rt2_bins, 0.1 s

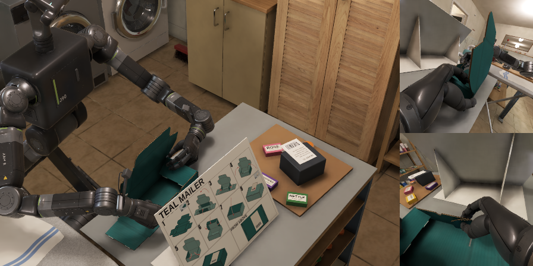R 576 -181 909, 6 72 -69, 100 -8 0, 1, tips 16 38 123, 25 53 123, 9 53 123, -10 43 56, -22 42 51. L 480 7 920, -48 -76 -44, -72 63 -31, 43, tips 17 -14 125, 23 -69 125, 8 -74 126, -9 -38 59, -21 -39 56. Base. Camera 1258 -1154 2279, -37 66 -66, 88 48 -1

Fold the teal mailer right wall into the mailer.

0 128 128 128 128 128 128 255 128 128 128 128 128 128 128 128 128 128 128 128 128 128 128 129 130 128 128 113 119 128 128 128 128 128 128 128 128 128 128 128 128 128 128 128 128 128 128 128
